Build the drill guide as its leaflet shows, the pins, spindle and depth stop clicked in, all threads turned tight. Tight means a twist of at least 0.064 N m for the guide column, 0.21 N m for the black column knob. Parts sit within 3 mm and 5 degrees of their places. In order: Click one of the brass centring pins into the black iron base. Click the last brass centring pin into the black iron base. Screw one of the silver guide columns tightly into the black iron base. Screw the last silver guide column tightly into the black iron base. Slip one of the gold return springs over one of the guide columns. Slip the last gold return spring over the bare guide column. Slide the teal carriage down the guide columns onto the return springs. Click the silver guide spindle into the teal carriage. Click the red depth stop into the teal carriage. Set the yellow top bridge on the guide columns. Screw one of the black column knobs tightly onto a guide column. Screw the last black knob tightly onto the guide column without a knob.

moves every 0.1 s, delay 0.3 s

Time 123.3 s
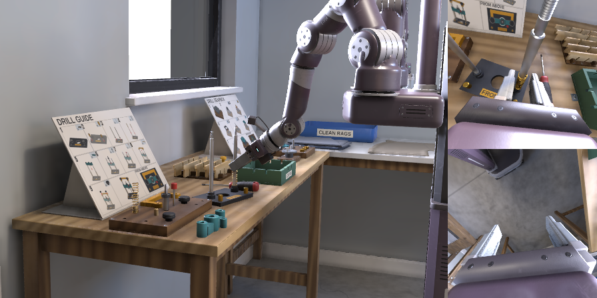C510 R653541753499600500418499558094e637430712 L512592684428561533542500591033e565491646

L520487490
L521486489
L516490490
L510490494
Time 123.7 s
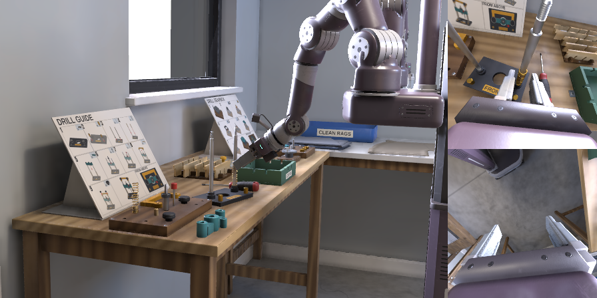C510 R653541753499600500418499558094e637430712 L517589682428561533542500591033e569487645

L504485497
L500474499
L499460499
L499451499
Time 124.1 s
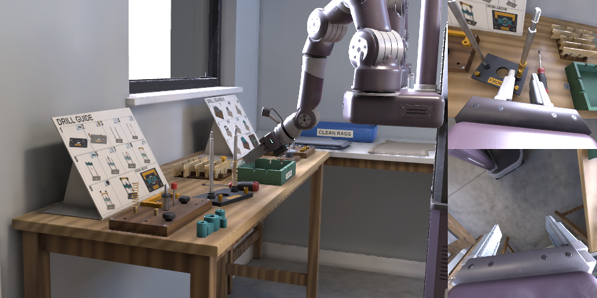C510 R653541753499600500418499558094e637430712 L522583679428561533542500591033e572481644

L498447498
L491452495500497500500
L479462489500494500500
L465473481500490501500
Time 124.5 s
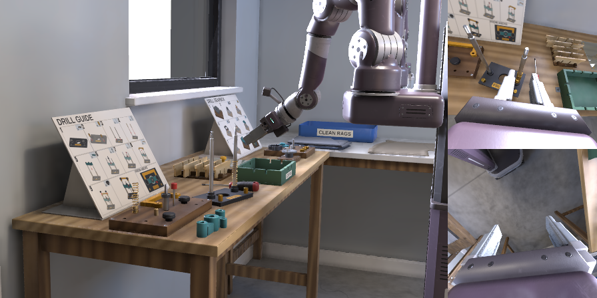C510 R653541753499600500418499558094e637430712 L522565679428561534542499591033e576465637

L453484473500486501500
L449492464500483501500
L452496454500482501500
L458498448500482501500
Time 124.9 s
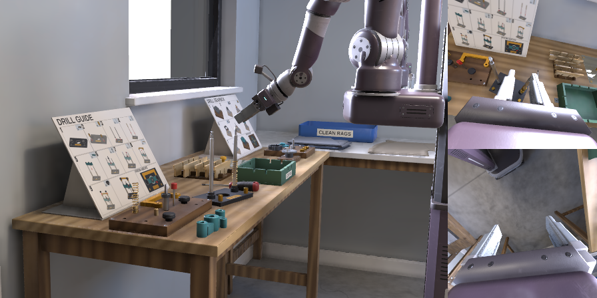C510 R653541753499600500418499558094e637430712 L509553672424561524530499595033e573457631

L462500445500482501500
L462506446499482501504
L459513448499483502500
L457521450499484502500
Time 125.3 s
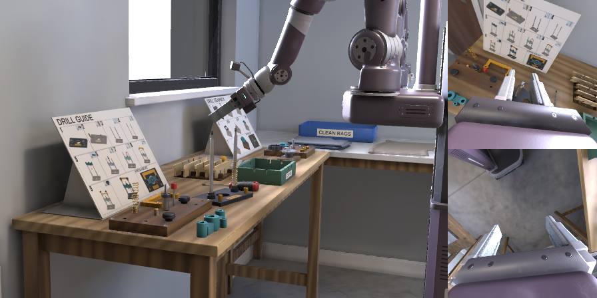C510 R653541753499600500418499558094e637430712 L491552652420560505505499600033e565457627

L455526451500485501500
L454528452500485501500
L454529452500486501500
L456529453499487501500
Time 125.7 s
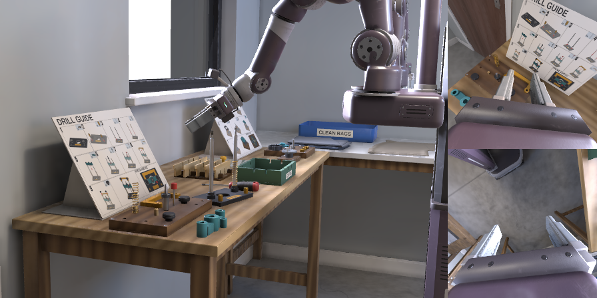C510 R653541753499600500418499558094e637430712 L474560631420559486482499598037e552466623

L456528454499488501500
L462526461499490502500
L473525471500493501500
L485520481500496501500
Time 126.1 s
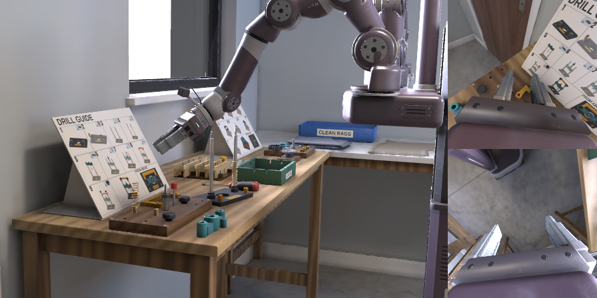C510 R653541753499600500418499558094e637430712 L454572612424558471464500593037e536481618

L494512492
L499506498
L501502500
hold
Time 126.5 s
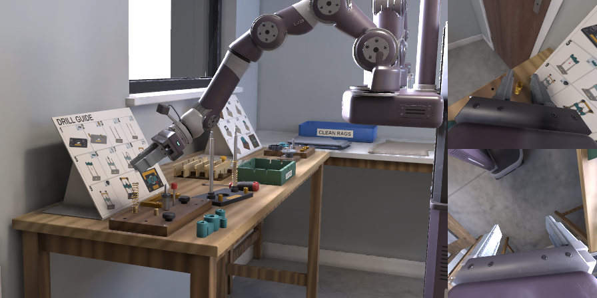C510 R653541753499600500418499558094e637430712 L446580603426557465458500591037e530492615

hold
hold
L500503499
L500508500
L500515500500499500500
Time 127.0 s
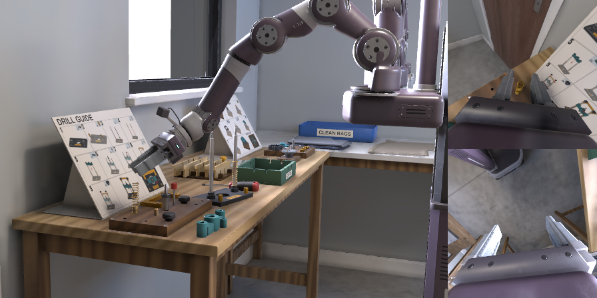C510 R653541753499600500418499558094e637430712 L446581603426557465458500591037e530493615

L500521500
L501521500
L501517500
L501511499
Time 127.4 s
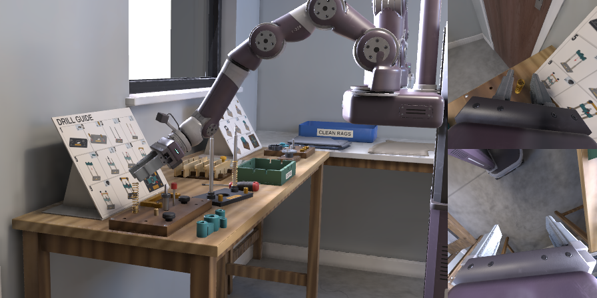C510 R653541753499600500418499558094e637430712 L446587603426557465457500590037e529499615

L501506499
hold
hold
L501499499500500500476
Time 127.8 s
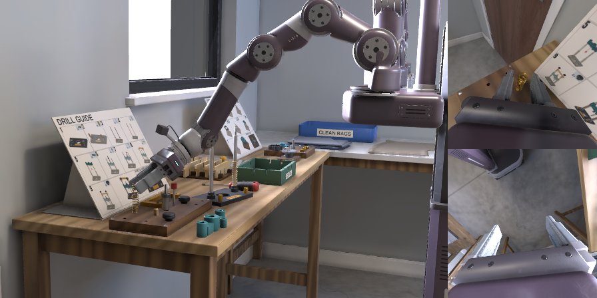C510 R653541753499600500418499558094e637430712 L446593603426557465457500590037e529504615

hold
hold
hold
hold
hold
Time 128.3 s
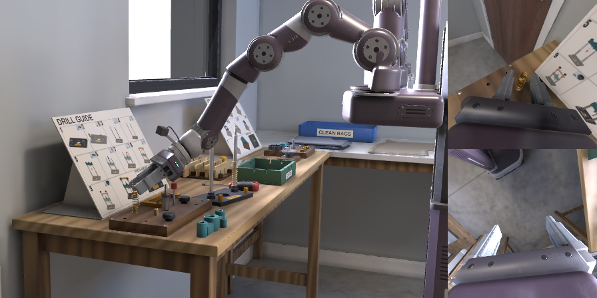C510 R653541753499600500418499558094e637430712 L446593603426557465457500590022e529504615

hold
L501497500500500500495
L501495500
L500489500
L500483499
L501478499
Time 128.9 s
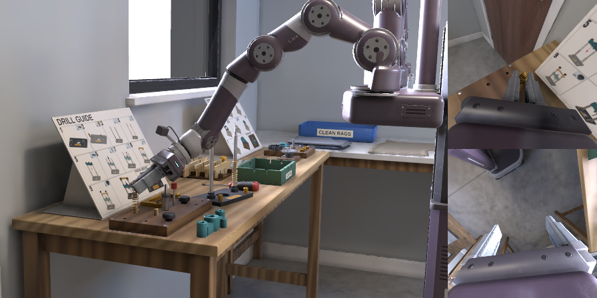C510 R653541753499600500418499558094e637430712 L446593604426557465457500590017e529503615

L502475499
L501478499
L501485499
L500493499
